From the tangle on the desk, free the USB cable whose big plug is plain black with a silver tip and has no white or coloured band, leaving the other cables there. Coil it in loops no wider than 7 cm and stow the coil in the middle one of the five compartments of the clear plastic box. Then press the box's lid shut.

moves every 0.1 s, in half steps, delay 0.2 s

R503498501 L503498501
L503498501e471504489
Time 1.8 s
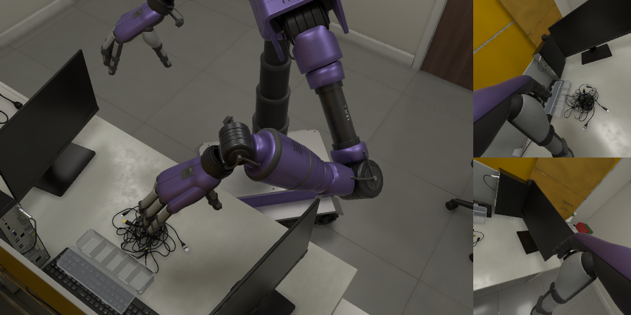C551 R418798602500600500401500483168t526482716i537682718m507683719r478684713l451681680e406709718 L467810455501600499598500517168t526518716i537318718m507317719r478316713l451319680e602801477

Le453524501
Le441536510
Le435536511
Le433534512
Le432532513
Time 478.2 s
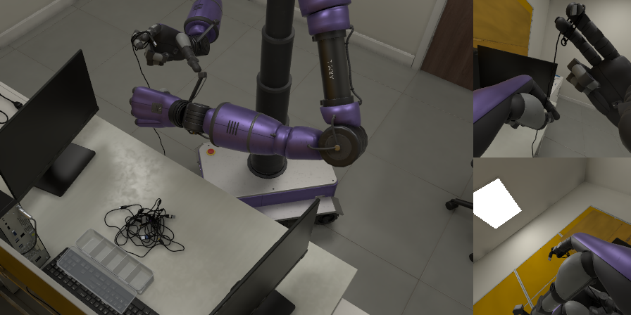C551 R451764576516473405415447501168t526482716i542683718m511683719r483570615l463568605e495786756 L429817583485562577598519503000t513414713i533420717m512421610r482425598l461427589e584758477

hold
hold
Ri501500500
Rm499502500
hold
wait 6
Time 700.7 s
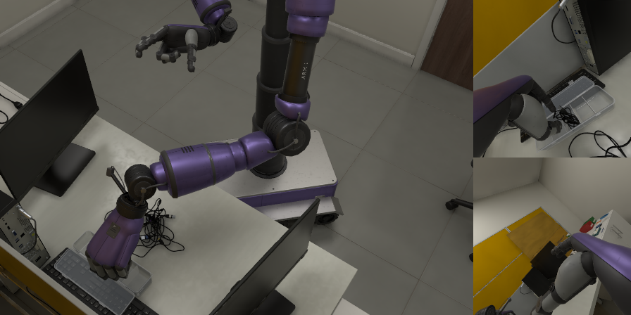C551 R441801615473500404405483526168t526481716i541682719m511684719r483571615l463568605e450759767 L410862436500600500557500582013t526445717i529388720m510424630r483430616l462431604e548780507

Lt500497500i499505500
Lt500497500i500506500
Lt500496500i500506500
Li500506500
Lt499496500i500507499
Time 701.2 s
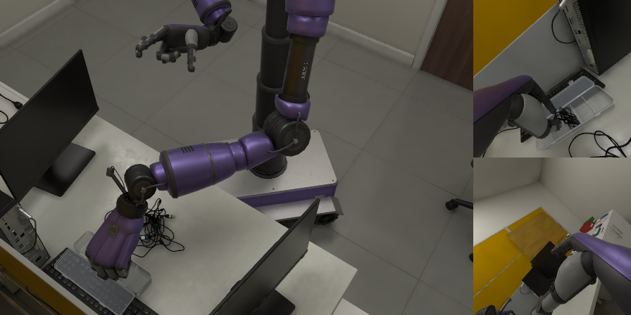C551 R441801615473500404405483526168t526481716i541682719m511684719r483571615l463568605e450759767 L410862436500600500557500582004t527440718i528395720m511424630r483430616l462431604e548780507

Lt499495500i500508499
hold
Lt500494500i501507500
Lt500493499i501507499
Lt500493499i501509499
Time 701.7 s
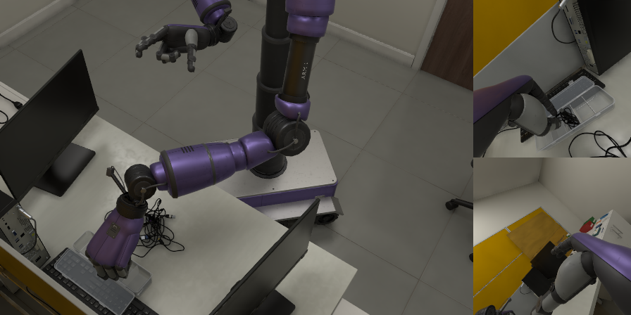C551 R441801615473500404405483526168t526481716i541682719m511684719r483571615l463568605e450759767 L410862436500600500557500582000t526437718i528401721m511424630r483430616l462431604e548780507

Lt500496498i501506498
Lt502486496i503517495m500500497r500500497l501500497
Lt502475492i504526491m500501494r500500495l501499495
Lt503469490i506531488r500500495
Lm500500494r500500495l501499496
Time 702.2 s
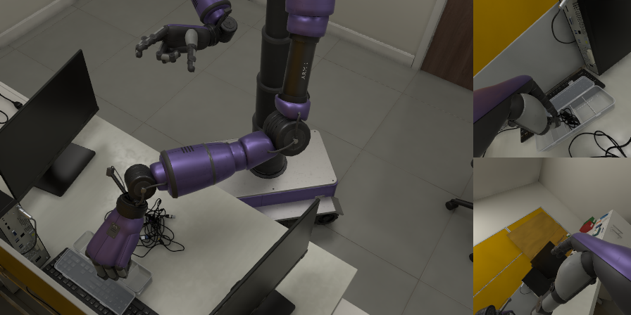C551 R441801615473500404405483526168t526481716i541682719m511684719r483571615l463568605e450759767 L410862436500600500557500582000t526433718i528405721m511424627r483430613l463431602e548780507

Lt502472490i504531488m501500494r500499495l501499496
Li499531487m501500494r500499495l501499496
Lm500500495r500499495l501499496
Lt503473490m500500495r500499495l500499496
Li502532487m500500495r499499495l500499496
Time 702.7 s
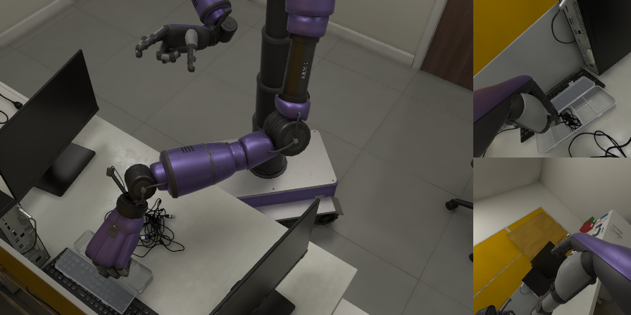C551 R441801615473500404405483526168t526481716i541682719m511684719r483571615l463568605e450759767 L410862436500600500557500582000t528430718i532405721m511425618r483429605l463429595e548780507

Lm500499495r499499496l500499496
Lr499498497l500499497
Lm500498497r500498498l500499498
Lm500498498r500497498
L498492505
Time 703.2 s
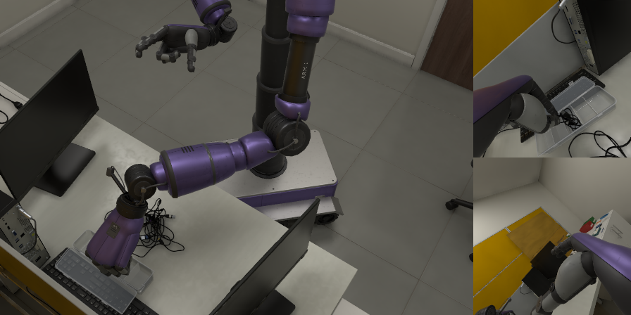C551 R441801615473500404405483526168t526481716i541682719m511684719r483571615l463568605e450759767 L410862436500600500558500582000t526430717i528406721m511423611r483427599l462427590e548780507

L495486512r499498499
L493482516m500499500
L495486516
L495488516
L494492517
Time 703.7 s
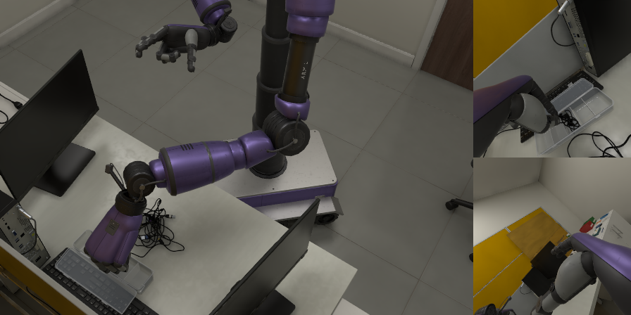C551 R441801615473500404405483526168t526481716i541682719m511684719r483571615l463568605e450759767 L409859438500600500557500582000t526430717i528406721m511421610r482425598l462427589e548781508

L493494520
L493496520
L493496520
L495500519
L497508515
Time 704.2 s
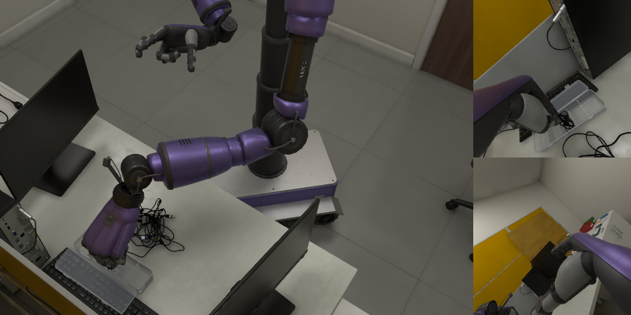C551 R441801615473500404405483526168t526481716i541682719m511684719r483571615l463568605e450759767 L406857443500600500557500582000t526430717i528406721m511421610r482425598l462427589e546781510

L499512510
L500514504
L503514501
L503514501
L503512501
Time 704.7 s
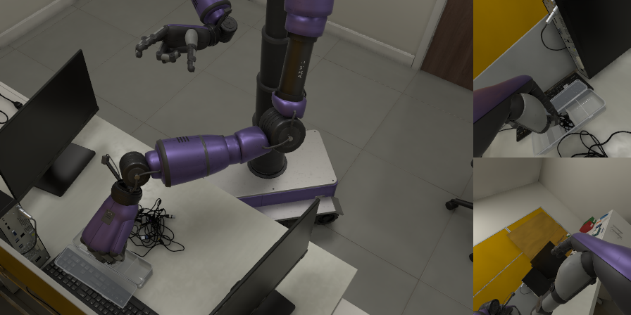C551 R441801615473500404405483526168t526481716i541682719m511684719r483571615l463568605e450759767 L405860446500600500558500582000t526430717i528406721m511421610r482425598l462427589e545782512

L504512503
L504514503
L503516501
L503514501
L503512501
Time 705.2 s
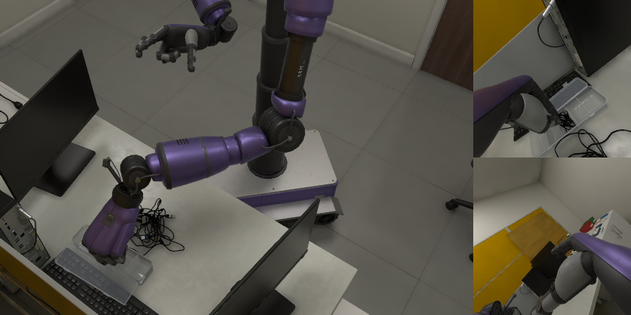C551 R441801615473500404405483526168t526481716i541682719m511684719r483571615l463568605e450759767 L405864446500600500558500582000t526430717i528406721m511421610r482425598l462427589e545782512

hold
hold
L504510503497494502500
L505510504491486505500
L504508507490484506500
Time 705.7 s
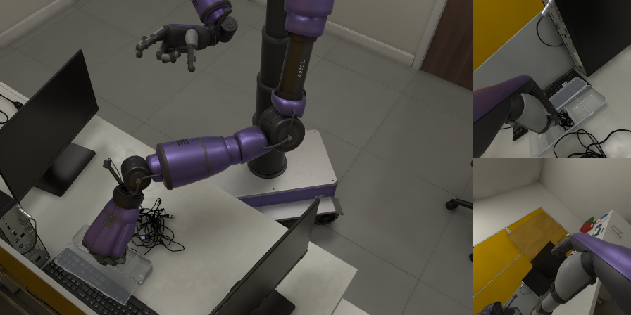C551 R442801615473500404405483526168t526481716i541682719m511684719r483571615l463568605e450759767 L405865446499600499556501583000t526430717i529406721m511421610r482425598l462427589e545783514

L503508510487484505500
L501508511487482505500
L501510511487482505500
L501510511489484504500
L501510511489484504500e459502530
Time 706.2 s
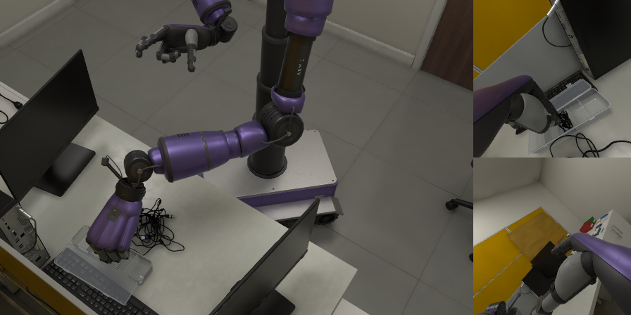C551 R442801615473500404405483526168t526481716i541682719m511684719r483571615l463568605e450759767 L405864447494599488542513590000t526429717i528405721m511421610r482425598l462427589e544787524

L501512511487484505500e457500526
L500508509486484503500e457496513
L500508509486484503500e455492498
L499510507488484502500e452492500
L501510506489486501500e449490503
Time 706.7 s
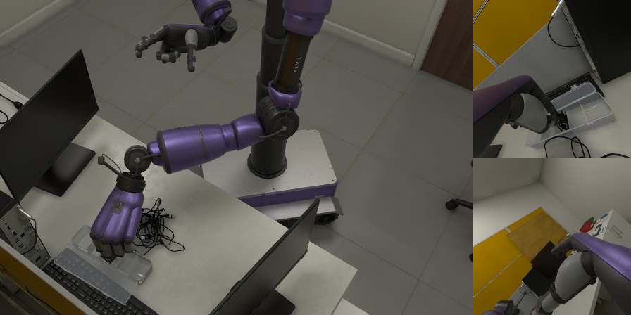C551 R442801615473500404405483526168t526481716i541682719m511684719r483571615l463568605e450759767 L405866448492597476528525593000t526429717i528405721m511421610r482425598l461427589e542788530

L501508506491488500500e450490501
L502506503494494501500
hold
L503504501502500499500
hold
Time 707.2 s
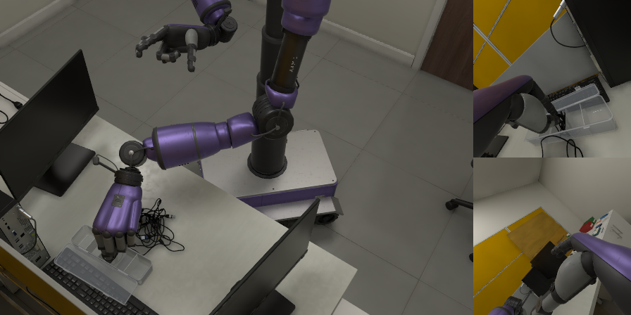C551 R441801615473500404405483526168t526481716i541682719m511684719r483571615l463568605e450759767 L405866449492594468520533592000t526429717i528405721m511421610r482425598l462427589e539788531

hold
L503508501
L501512502
L502516503
L502516503
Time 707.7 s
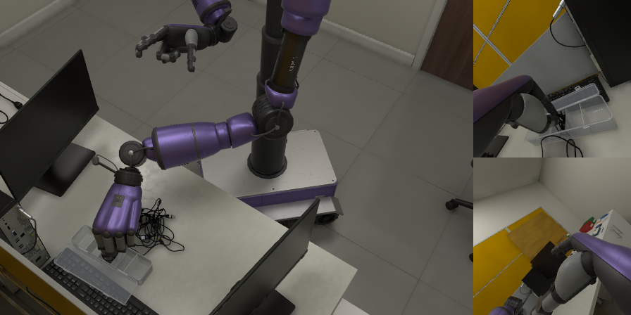C551 R442800615474500404405483526168t526481716i541682719m511684719r483571615l463568605e450758767 L405867449493595468520532592000t526429717i528405721m511421610r482425598l461427589e539787531

L503512501
hold
hold
L502510499502500499500
L502514499503500498500
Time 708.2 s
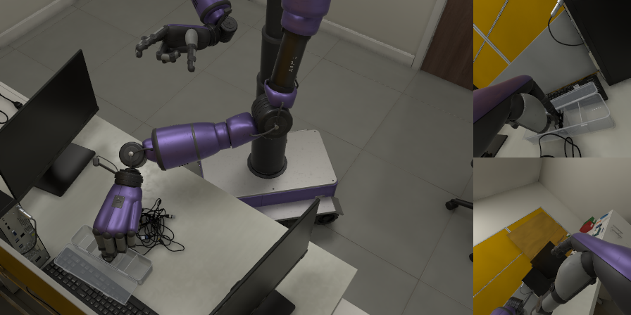C551 R442801615473500404405483526168t526481716i541682719m511684719r483571615l463568605e450759767 L405868449493595468520532592000t526429717i528405721m511421610r482425598l462427589e538787531

L502514499506500499500
L501514502
L503512501
L503510501502500499500
hold
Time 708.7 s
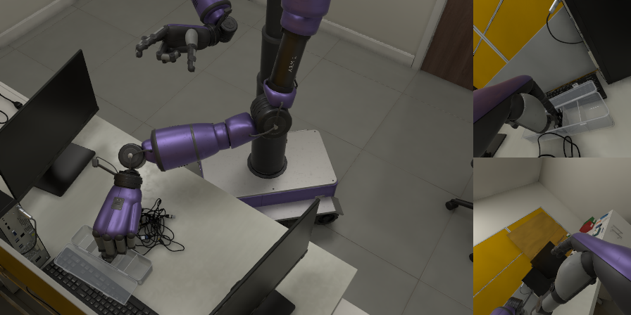C551 R442801615473500404405483526168t526481716i541682719m511684719r483571615l463568605e450759767 L404870449493595471520530593000t526429717i528405721m511421610r482425598l462427589e538787531

hold
hold
hold
hold
L503510501503500501500
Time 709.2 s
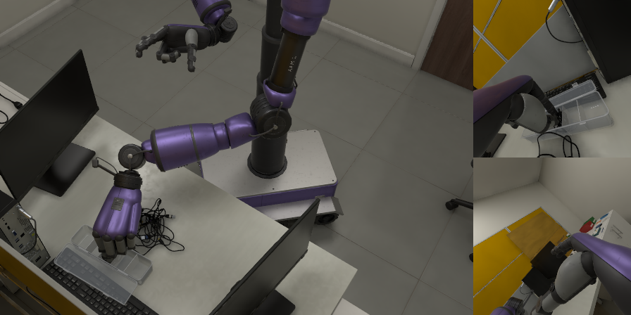C551 R442801615473500404405483526168t526481716i541682719m511684719r483571615l463568605e450759767 L404870449494596471520530593000t526429717i528405721m511421610r482425598l462427589e537787531

L501512502504500500500
L501514502506500499500
L501514502506500499500
hold
hold
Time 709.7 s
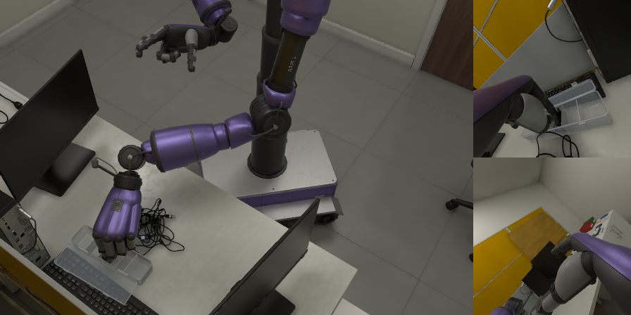C551 R442801615473500404405483526168t526481716i541682719m511684719r483571615l463568605e450759767 L404872449494596474520526594000t526429717i528405721m511421610r482425598l462427589e537787530

L501506502t503475491i505531488
L501502502t503482494i504521492m500501503r500501503l501501503
L504498503t501497498i500500499m500502506r500501507l501502506
L503496501t501508500i499491500m500502517r501506512l502505510
L502494499t501510501i499489500m500502514r500503513l501503511
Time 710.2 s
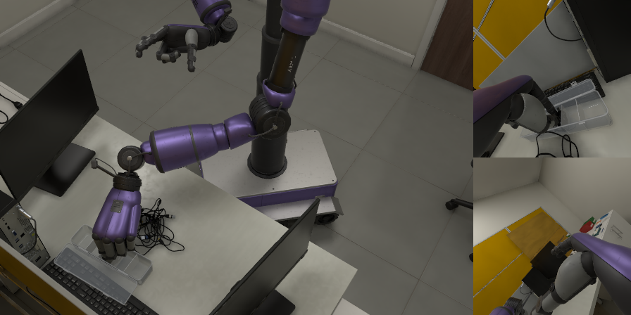C551 R441801615473500404405483526168t526481716i541682719m511684719r483571615l463568605e450759767 L404871449494597475520526594000t525429717i528404721m511422612r482426600l462428591e537787530

L502494499t501512502i499494499
L502494499t500512502i499495499m499500504r500500504l501500503
L503492501t500512503i499494500m499500503r500500502l501500502
L503488501t500512502i499492501
L503486501t499506502m500500501
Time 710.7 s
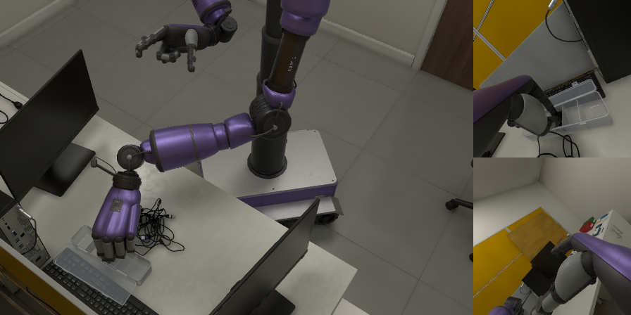C551 R441801615473500404405483526168t526481716i541682719m511684719r483571615l463568605e450759767 L404870449494597475520525595000t527435717i528402717m511424629r483430615l463432603e537787530

L502484499t499498500i499497501m500500498r500500499l500500499
L502484499t500492498i500502500m500501494r500500495l501500496
L502482499t501487496i501509498
L503480501t500495498i500503499m500500494r500500495l502499496
L503478501m500500494r500500495l501499496
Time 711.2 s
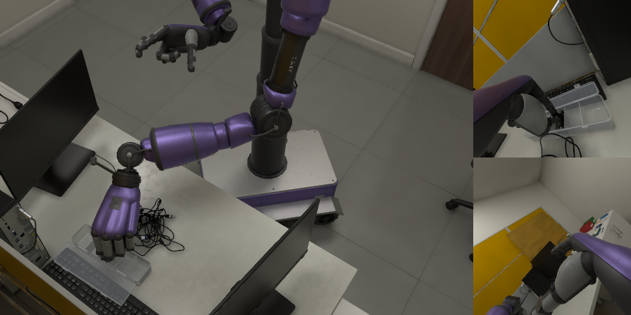C551 R441801615473500404405483526168t526481716i541682719m511684719r483571615l463568605e450759767 L404867450494597475520526595000t527433716i528402718m511424626r483430612l463431601e538787530

L502478499t500498500i500499500r500499495l501499496
L502476499m500500495r500499495l500499496
L500476500m500500495r500499495l500499496
L501484502m500500495r499499495l500499496
Lm500500495r499499496l500499496e469490490
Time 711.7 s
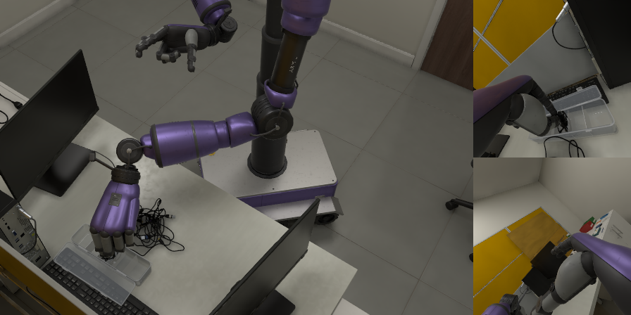C551 R441801615473500404405483526168t526481716i541682719m511684719r483571615l463568605e450759767 L404861449494597475520526594000t527432716i529402718m511423619r483429605l463430595e539787530

Lt500501500i500499501m500499496r499498498l500499498
Li499498501m500500499r500498500l500500501
Lt499502501m500500503r500499503l501501503
L503498501m500501505r500500504l501501504
Lt499505501i499498501m500501515r500502513l501503511
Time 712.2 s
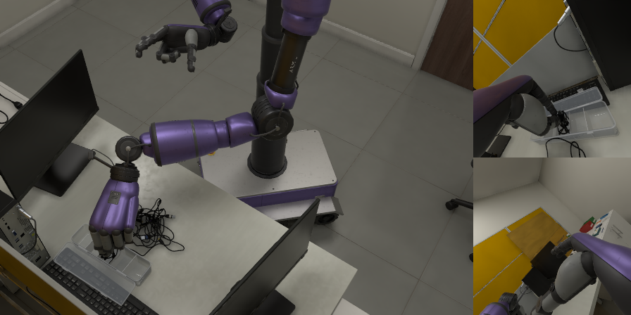C551 R441801615473500404405483526168t526481716i541682719m511684719r483571615l463568605e451758767 L404860449494597475520526595000t527433717i528401719m511423614r483427602l462429593e539787529

Lt500497501i500502501m500501514r500502512l501502510
hold
Lt500495500i500505500
Lt500494500i501506500
L503500501t500494500i501506500
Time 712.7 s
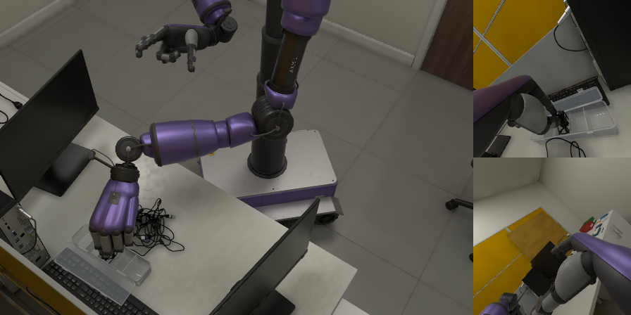C551 R441801615473500404405483526168t526481716i541682719m511684719r483571615l463568605e451758767 L404860449494597475520526595000t526431718i528402720m511424630r483429615l463431604e539787529

L501506502497500499500t500493499i501507499
L502514503497502499500t500491497i501510497
L500516504498504501500t501480493i503520493m500500495r500500496l500500497
L502516503497504502500t502470489i505529489m500501494r500500495l501499495
L502516503t503468488i506531488m500501494r500500495
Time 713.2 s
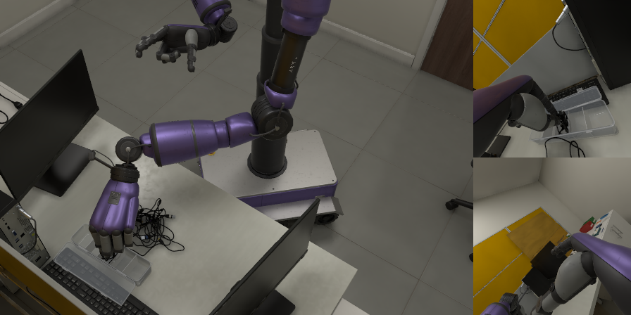C551 R441801615473500404405483526168t526481716i541682719m511684719r483571615l463568605e451758767 L404862450494596474521527594000t526431719i528404721m511424630r483429615l463431604e539787529

L502516503498502501500m500500494r500500495l501499496
L501516502i504530488m500500494r500499495l501499496
L503514501m500500495r500499495l501499496
L501512502m500500495r499499495l501499496
L500510500503502501500m500500495r499499495l500499496
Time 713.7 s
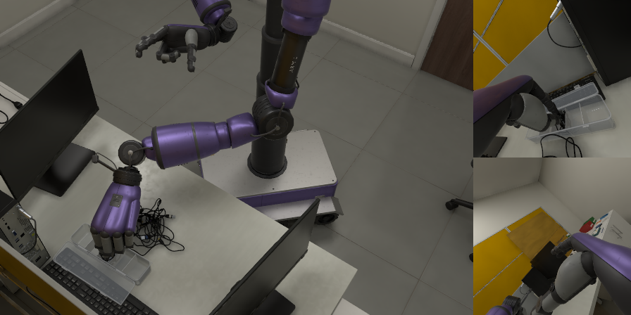C551 R441801615473500404405483526168t526481716i541682719m511684719r483571615l463568605e450758767 L404868450493596472523528593000t526430719i528406720m511424618r483429606l463429596e539787530

L502512499m500500495r499499495l500499496
L503512498503500501500m500499496r500499496l500499496
L503512501m500498497r500498497l500499497
L501512502502500499500m500498498
L502510503502500499500m500498498r499497499
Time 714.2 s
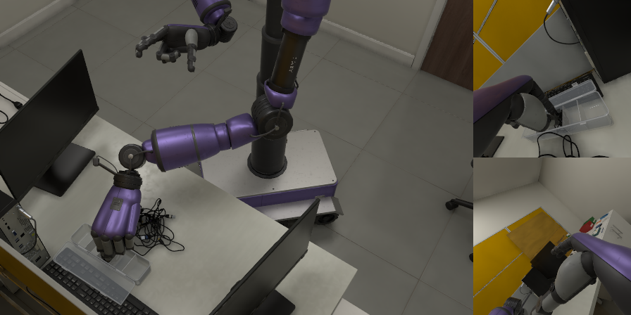C551 R441801615473500404405483526168t526481716i541682719m511684719r483571615l463568605e451758767 L404870450493596474523527593000t526430719i528406720m511424612r483428600l462428590e538787530

Lr499497499
L504506503r499498499
hold
hold
hold
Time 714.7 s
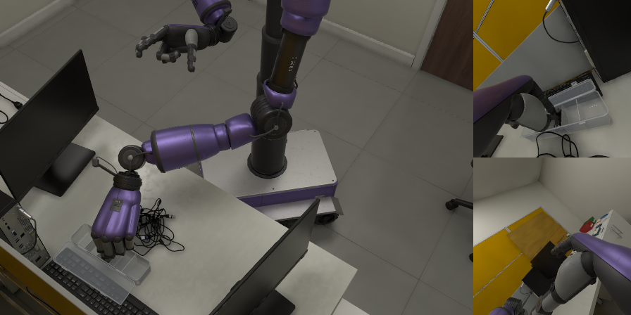C551 R442801615473500404405483526168t526481716i541682719m511684719r483571615l463568605e451758767 L403871450493597475523526594000t526430719i528406720m511421610r482425598l462427589e538787530

hold
hold
L504502503503502498500t503470489i505529489
L504498503506502499500t502481493i503517494m500501503r500501503l501501503
L503494501508502498500t500501497i500498498m500502513r500502506l501502506
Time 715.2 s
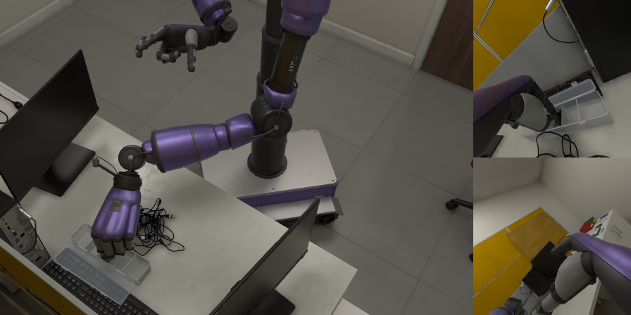C551 R441801615473500404405483526168t526481716i541682719m511684719r483571615l463568605e451758767 L404871450493597475523526594000t526430719i528406720m511421610r482425598l462427589e538787530

L504490503508502498500t500513499i500493498m500501513r500504514l502504513
L502486503508504498500t500515499i499487499m500501508r500502508l501502507
L503486501510504497500t499515500i498485500m499500504
L503486501510504497500t499513501i497484502m499500504r500500504l500500503
L502488499508502498500t498513502i497484502r500500504l501501504
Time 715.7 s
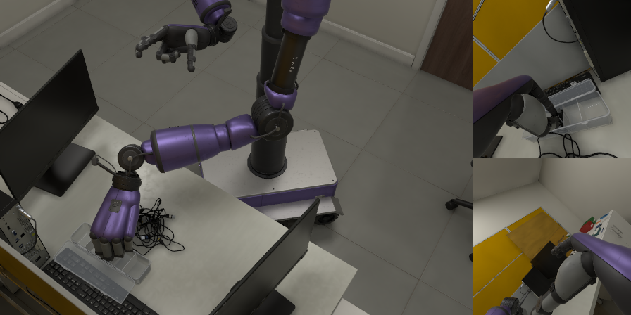C551 R441801615474500404405483526168t526481716i541682719m511684719r483571615l463568605e450758767 L404869451495598483527518595000t527438716i529400717m511423623r482428610l462431599e539786528

L503490501506502499500t499509502i498487502m500501505r500501505l501501504
L503490501504502500500t499502501i499495501m500501502r500501501l501500501
Lt500496500i500502500m500501496r500500496l501499496
L502494499t500488498i501510498r500500495
Lt501486496i502514496m500500494r500500495l501499496
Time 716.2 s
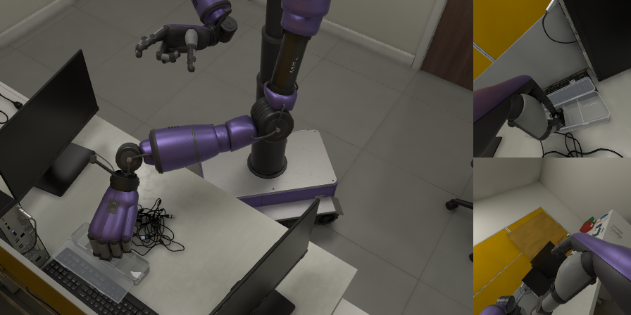C551 R441801615473500404405483526168t526481716i541682719m511684719r483571615l463568605e451758767 L404867452496599489529512595004t527439716i528395717m511423628r483429613l463431602e538786526

Lt500495499i500504499m500500494r500499495l501499496
Lt499514504i498488504m500501506r500500504l500502504
Lt498516504i497486505m500502507r500499506
Lt499515504i498488504l500501506
Lt499505501m500499502r500500503
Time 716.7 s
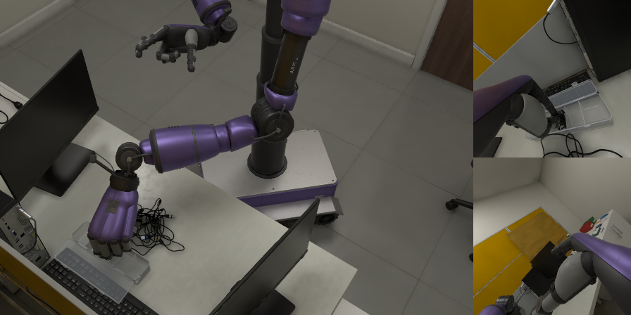C551 R441801615473500404405483526168t526481716i541682719m511684719r483571615l463568605e451758767 L404866451496599488529512595005t527441717i527394719m511425628r483429613l463432602e539786526

Li499495501
Lt499505501r500501501
Li499495501
Lt499506501i499494501
Lt499506501
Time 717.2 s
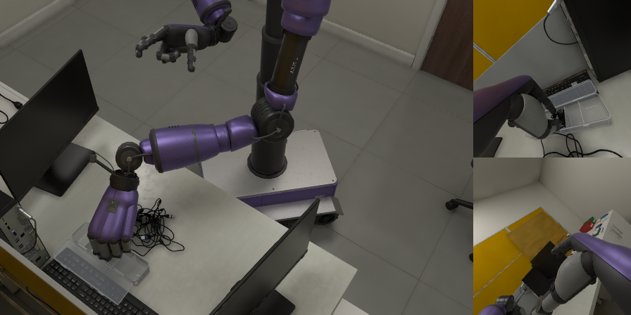C551 R441801615473500404405483526168t526481716i541682719m511684719r483571615l463568605e451758767 L404866452496599488529512595007t527442717i527393720m511424630r483429616l463432604e539786526

Lt499509501i499492501
L504498500t499510501i499491500
L504494500t499510501
L503490501t499510501i499490501m499500500
L503488501t498509501
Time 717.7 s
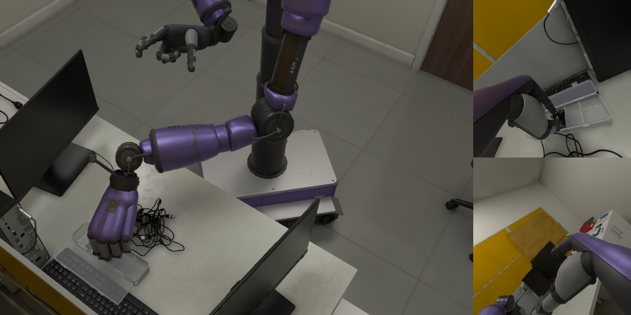C551 R441801615473500404405483526168t526481716i541682719m511684719r483571615l463568605e451758767 L404865451496599488529513595011t527445717i527392718m511423630r483429616l463432604e539786526

L503484501t499501501i500496501
L503480501t500493499i500504499m500501496r500500497l501499498
L500476500t501483497i501513497m500501494r500500495l501499495
L501476502t500499500i499500500m500500501r500500501l500500501
L503474501t500501500i499498500m500500503r500500502l500501502e472492486
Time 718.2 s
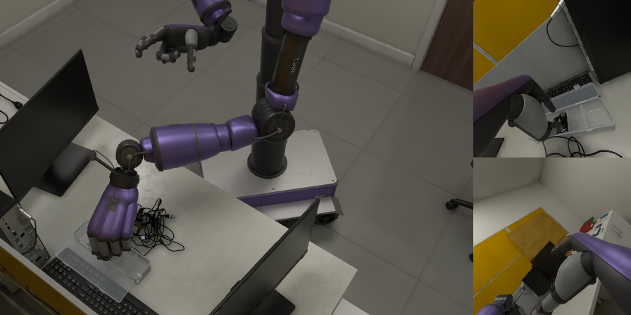C551 R441801615473500404405483526168t526481716i541682719m511684719r483571615l463568605e451758767 L404861451496599488529513595006t527441717i528393718m511424627r483429613l463431602e539786526

L502472499t500508502i499495502r500500503l500500503
L502472499
L501476502
L501484502t500501500i500501500m499500501l501500500
L503494501
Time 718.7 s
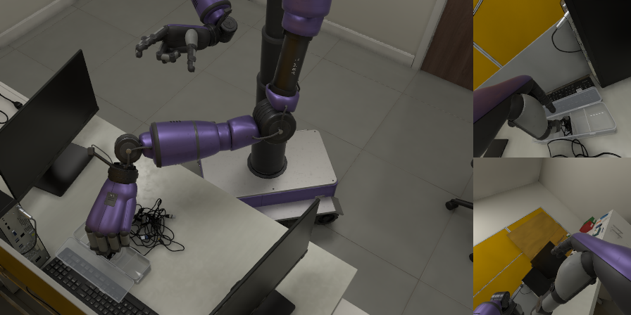C551 R441801615473500404405483526168t526481716i541682719m511684719r483571615l463568605e450759767 L404855452496599488529513595013t527446718i527389720m511424629r483429615l463431604e540786524

hold
Li501501500
Lt500496500i501504500m499499500
L504500500500504500500t499495500i501506500
L506504499500506500500t500495500i501506500
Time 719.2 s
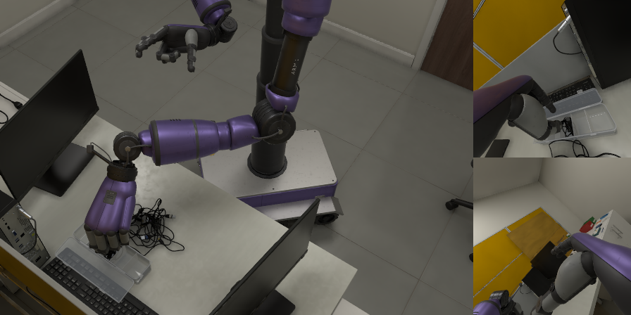C551 R441801615473500404405483526168t526481716i541682719m511684719r483571615l463568605e450759767 L404854452496599488529512595012t527445718i528390720m510424630r483430615l463431604e540786524

L508506498498506501500t500495500i501506500m499500500
L509504500498506501500t500496500i501506500
L509504500498508501500t500496500i501506500
L509506500498508501500t500496500i501506500
L509506500499506503500t500495500i500506500
